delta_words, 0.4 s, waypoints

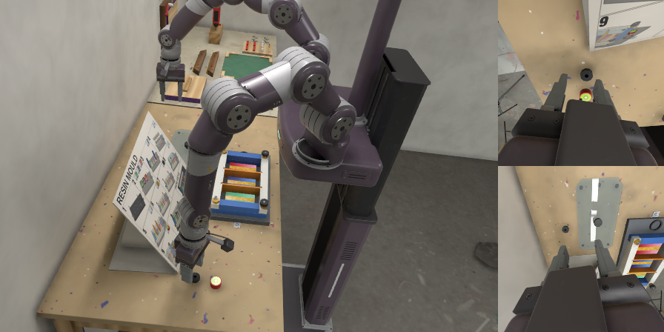R -208 695 1237, 0 100 1, 99 0 10, 50. L -58 860 619, -1 100 0, 37 0 93, 49. Base. Camera 922, 7 62 78, 99 -11 0

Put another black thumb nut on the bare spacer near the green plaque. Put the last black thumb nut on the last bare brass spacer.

R left 16 down 36 near 8 ccw 13 L right 6 down 17 away 10 ccw 1 B500500500
